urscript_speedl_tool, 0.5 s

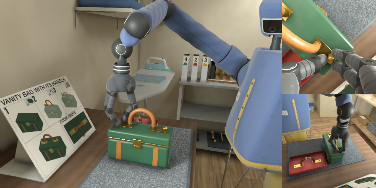R -63 335 831, 0 100 -1, -89 0 -46, 7, tips 0 -15 176, 15 14 177, -15 15 178. Camera 496, 1 27 96, 100 -5 0

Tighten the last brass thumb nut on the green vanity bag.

speedl(in_tool([0.000, 0.001, -0.002, 0.00, 0.01, -0.29]), a=5)
rq_move(229)
set_thumb([0.000, -0.021, 0.005])
set_index([0.000, 0.018, 0.004])
set_middle([0.000, 0.021, 0.005])
